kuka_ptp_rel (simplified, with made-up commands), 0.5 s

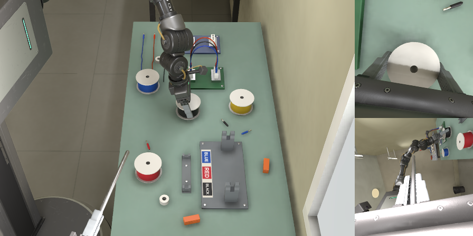R joints 54 64 -97 96 12 60 -31, 440 -243 279, 0 100 7, 0 7 -100, 10. L joints 72 52 -118 96 -41 -28 -34, 483 409 37, 25 8 -97, 30 -96 0, 86. Torso joints 853. Base. Camera 822 -816 1358, -20 64 -74, 95 30 0

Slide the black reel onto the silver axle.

R: PTP_REL {A1 -0.04, A2 -0.13, A3 0.03, A4 -0.20, A5 0.02, A6 0.07, A7 0.07}
R: GRIP(0.3)
L: PTP_REL {A1 8.19, A2 10.11, A3 3.35, A4 11.87, A5 -0.46, A6 9.66, A7 -0.65}
L: GRIP(76.5)
